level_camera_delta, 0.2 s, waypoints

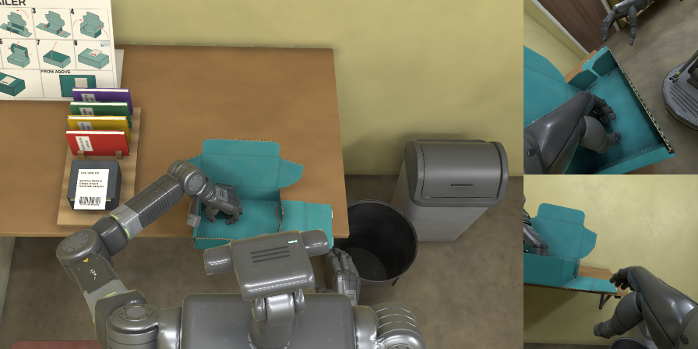R 241 1616 633, -39 58 71, 27 -67 69, 84, tips 15 -3 124, 21 96 125, 4 96 125, -12 97 122, -28 98 106. L -24 1601 760, -12 99 -1, -99 -12 -6, 23, tips 15 -28 125, 21 -66 125, 4 -66 125, -12 -67 122, -27 -68 110. Base. Camera 2420, 5 87 49, 100 -5 0

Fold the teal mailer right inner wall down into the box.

R501535497500500500475t500514500i500487500m500487500r500488500l500494503 L499508498500500502508t500499500i500485502m500500500r500500500l500500500 B500501500
